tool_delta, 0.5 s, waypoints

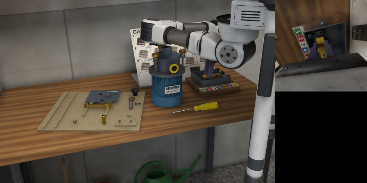R 311 588 1470, -14 99 -3, -25 0 97, 24. Base. Camera 663, -2 41 91, 100 5 0

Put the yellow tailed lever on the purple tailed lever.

R499500508500500500510
